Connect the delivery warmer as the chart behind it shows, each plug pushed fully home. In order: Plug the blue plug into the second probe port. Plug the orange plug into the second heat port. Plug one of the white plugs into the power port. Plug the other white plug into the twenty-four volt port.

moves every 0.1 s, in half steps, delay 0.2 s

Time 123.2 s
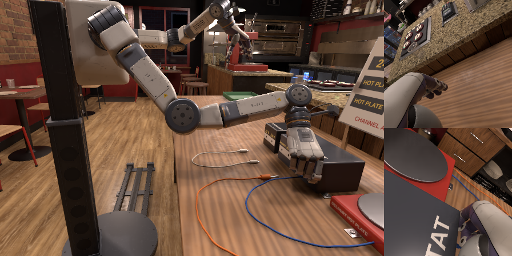C518 R576576379503600500495500400000t515536605i518559608m506545563r490543556l478541551e494541401 L553501516500600500407500464096t515512623i521394624m504394625r487393622l472396602e478483565

R480474500t501491501i499510498m500499507r500497503l501497503
R467466503500498500500t502495501i499506500m500498507r500498506l500498505
R457470511501496502500t502499500i500501500m500500506r500499504l500499503
R440490524501490502500t501500500m500500505l500500502
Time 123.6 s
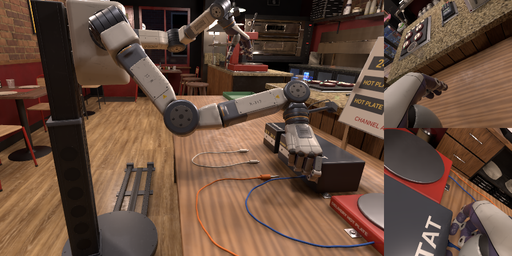C518 R574573380502600500496500400014t515527606i517568607m506544568r490541559l479539553e493541400 L554501516500600500407500464096t515512623i521394624m504394625r487393622l472396602e478483565

R427508537500484503500r500500502l501500502
R424520542500482503500
R431520539500484503500r500500502l501500502e436530484
R448518528500488503500r500500502l500500502
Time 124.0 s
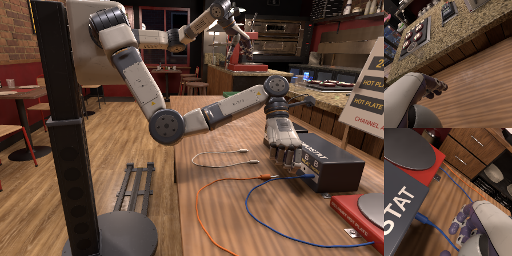C518 R561571385502600500504500400014t517526607i517568607m506544574r490540563l479539557e483547397 L554501516500600500407500464096t515512623i521394624m504394625r487393622l472396602e478483565

R465514520500492503500r500500502
R483508511501496502500r500500502
Rl500500501
hold
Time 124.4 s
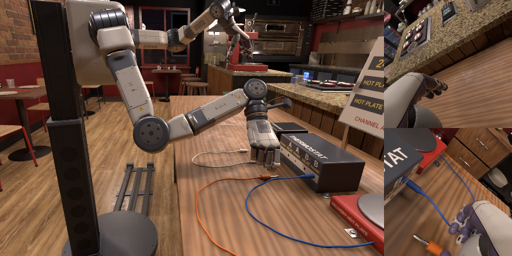C518 R552574390501600499512499401014t517526607i517568607m506544574r490540565l479539559e473552394 L554501516500600500407500464096t515512623i521394624m504394625r487393622l472396602e478483565

hold
R500516500
R499530498
R499542498
R500540500500502500500
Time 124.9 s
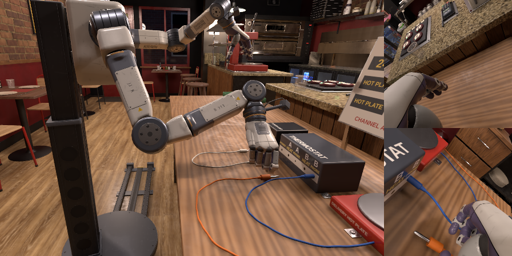C518 R551577391500600500512500401014t517526607i517568607m506544574r490540566l478539560e472553395 L554501516500600500407500464096t515512623i521394624m504394625r487393622l472396602e478483565

R500534500
R500522500
R500510500
hold
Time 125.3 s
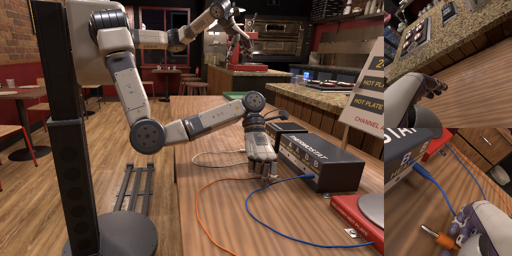C518 R551584391500600500511500401014t517526607i517568607m506544574r490540566l478539560e470554396 L554501516500600500407500464096t515512623i521394624m504394625r487393622l472396602e478483565

hold
Rt501505500i500496501
hold
Ri500495501
R500502500i501495500
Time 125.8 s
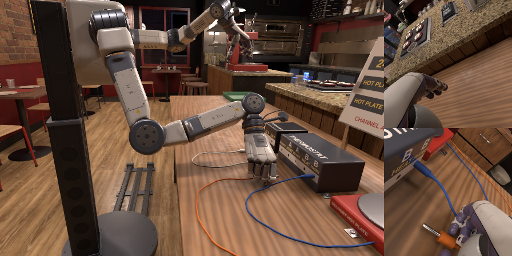C518 R551585391500600500511500401011t517529607i517566608m506544574r490540566l478539560e469554396 L554501516500600500407500464096t515512623i521394624m504394625r487393622l472396602e478483565

Rt500501500i501495500
Rt500502500i501495500
Rt500499500i500499500
Rt501507496i501492496m500500499r500500499l501501499
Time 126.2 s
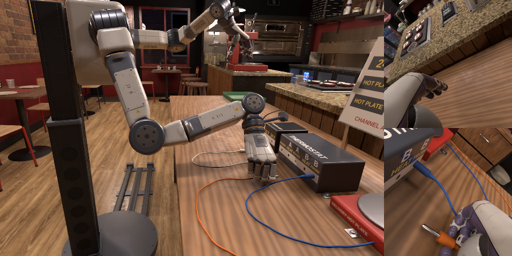C518 R551585391500600500511500401005t518531607i518560608m506544574r490540566l478539560e469554396 L554501516500600500407500464096t515512623i521394624m504394625r487393622l472396602e478483565

Rt502516491i503485491m500500497r500500497l501500497
Rt502521488i504481488l501500497
R500498500t502520489i504481488m500500497r500500497
R500488500m500500497r500500497l501500497
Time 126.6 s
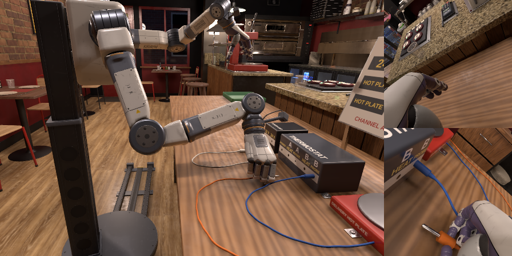C518 R551585391500600500511500401002t518534605i518558607m507544572r490540564l479539558e469554396 L554501516500600500407500464096t515512623i521394624m504394625r487393622l472396602e478483565

R504478499m500500497
R518468496500502500500t503520489m500500497r500500497l500500498
R533466494500504500500i504480488m500500497r500500497l500500498
R549474492500506500500
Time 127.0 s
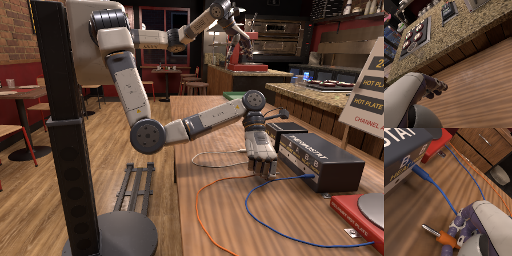C518 R552582390500600500511500401001t518535605i519558607m507544568r491540561l480539555e470554396 L554501516500600500407500464096t515512623i521394624m504394625r487393622l472396602e478483565

R555486490500506500500m500500497r499501498l500501498
R547492491500506500500
R533494494
R518496496m500501499r500501499l500501499e516488498
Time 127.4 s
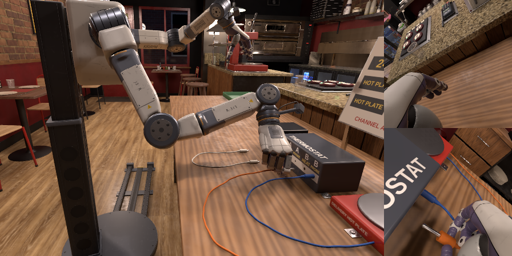C518 R561577389500600500507500400001t518535606i518558608m507544565r490541558l479540552e479550398 L554501516500600500407500464096t515512623i521394624m504394625r487393622l472396602e478483565

hold
hold
Rr500501499l500501499
hold
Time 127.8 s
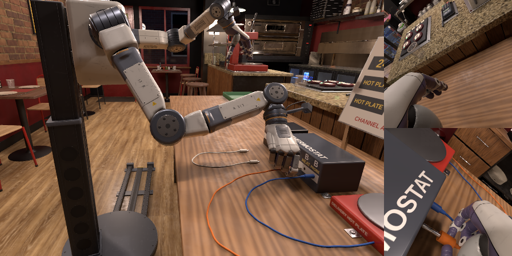C518 R565577388500600500506500400002t518535606i518558608m507545563r490542557l478541551e483548399 L554501516500600500407500464096t515512623i521394624m504394625r487393622l472396602e478483565

hold
R507502502
R514502502
R518500504
R517500502
R514500502
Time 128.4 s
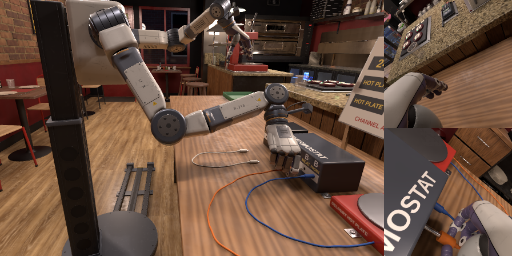C518 R566577388500600500506500400002t518535606i518558608m507545563r490542556l478542551e484548399 L554501516500600500407500464096t515512623i521394624m504394625r487393622l472396602e478483565

R514500502
R514500502
R514500502
R512498503
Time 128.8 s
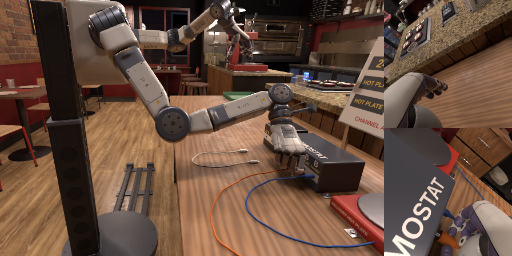C518 R569577389500600500506500400002t518535606i518558608m507545563r490542556l478542551e487546401 L554501516500600500407500464096t515512623i521394624m504394625r487393622l472396602e478483565

R512498503
R511500504499502498500
R511502504500504500500
R509500505500504500500
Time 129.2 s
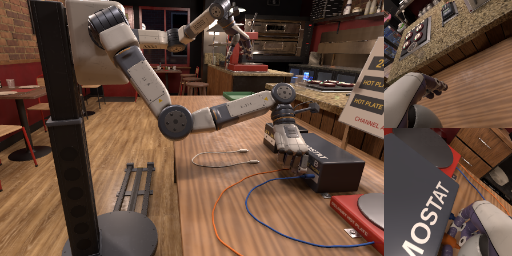C518 R571577389500600500506500400002t517535606i518558608m507545563r490542556l478542551e489545402 L554501516500600500407500464096t515512623i521394624m504394625r487393622l472396602e478483565

R511500504500504500500
R514500505500504500500
R515500506500504500500
R516500508
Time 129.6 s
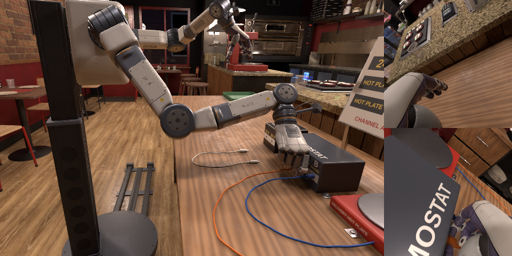C518 R572577389500600500503500400002t517535605i518559608m507545563r490542556l478542551e490545403 L553501516500600500407500464096t515512623i521394624m504394625r487393622l472396602e478483565

R518500506500502500500i505479485r500501500
R518500506500504500500
R521500507
R519500505
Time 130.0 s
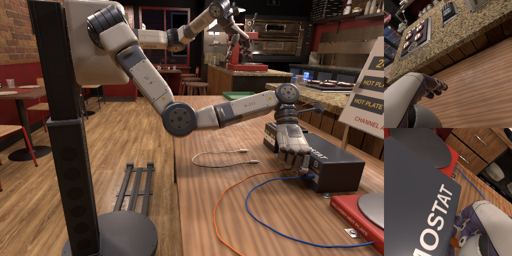C518 R573577389500600500500500400001t515536605i518559609m507545563r490542556l478542551e492544404 L553501516500600500407500464096t515512623i521394624m504394625r487393622l472396602e478483565

R519500505
R518500504
R518500504502500499500
hold
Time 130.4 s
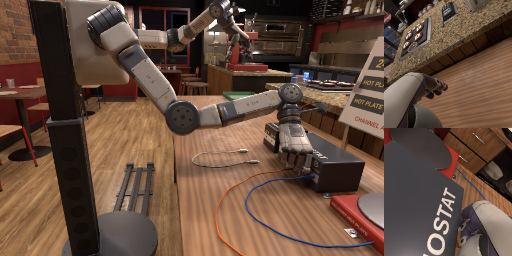C518 R575577390500600499498500400001t516536604i518559609m507545563r490543556l478542550e494543405 L553501516500600500407500464096t515512623i521394624m504394625r487393622l472396602e478483565

hold
hold
R511502501t504514493i504483490
R506502501t501505498i501494497
R504502499t500499500i500501500
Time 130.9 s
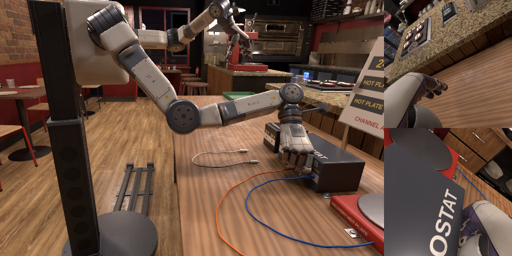C518 R575577390501600500497500400001t515536604i518559609m507545563r490543556l478542550e494543406 L553501516500600500407500464096t515512623i521394624m504394625r487393622l472396602e478483565

R500500500t500497500i500503499
R493488498t500495500i500504499
R483474498t501492501i499507498m500499505r500498503l500498504
R471466505501498502500t502495501i499507498m500500506r500497504l500499503
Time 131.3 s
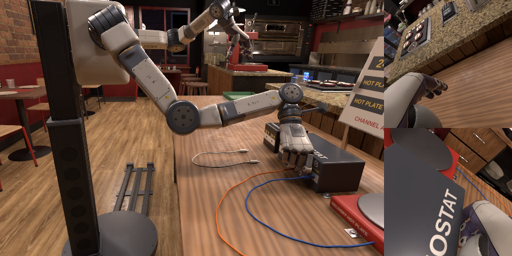C518 R575577390501600500498500400004t515534605i518562610m507545563r490543556l478542550e494543405 L554501516500600500407500464096t515512623i521394624m504394625r487393622l472396602e478483565

R462468520500494500500t502497501i500503499m500500506r500500505l501498505
R452484543498490501500i500499500m500500506r500499503l501499503
R445500563500488503500r500500502e457550552
R438510574501486502500m500499503r500500502l500500502e445562592
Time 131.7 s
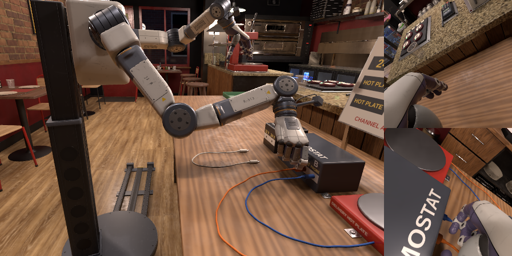C518 R570571391501600500500500400014t516527606i517569607m507544569r490541560l478540554e490545403 L554501516500600500407500464096t515512623i521394624m504394625r487393622l472396602e478483565

R437512575501488502500r500500502e440556595
R440514570498488501500r500500502l500500502e443542573
R449516558498490501500r500500502l500500502e451530551
R463516544498492501500e462520532
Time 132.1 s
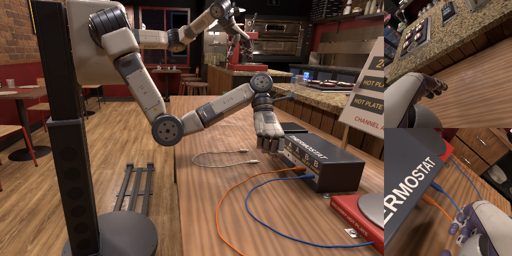C518 R558572405501600501509500400013t517527606i517567608m507543574r490541563l478539557e480555417 L554501516500600500407500464096t515512623i521394624m504394625r487393622l472396602e478483565

R476512531501494502500r500500502
R488506517r500499501
hold
hold
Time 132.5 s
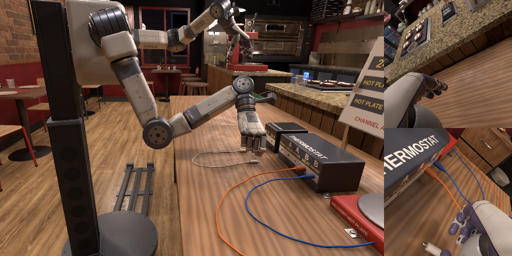C518 R550574415500600500515500401013t517527606i517567608m507543574r490541565l478539559e472560424 L554501516500600500407500464096t515512623i521394624m504394625r487393622l472396602e478483565

hold
R500516497t500502500i500498499
R499532498498502501500t501504499i501496498m500500498r500501498l501500498
R498542497t500501500i500499500m500501500r499500500l501500500
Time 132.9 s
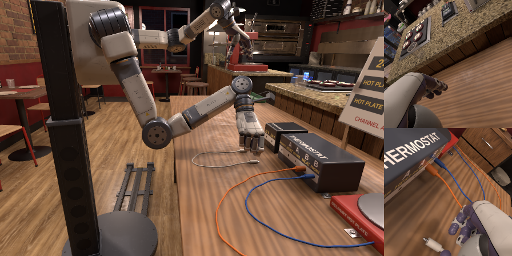C518 R549575415500600500516500401013t517527606i517567608m507543574r490540566l478539559e471560425 L554501516500600500407500464096t515512623i521394624m504394625r487393622l472396602e478483565

R499542498t500499501i500501501r500500501
R499534498
R500524500
hold
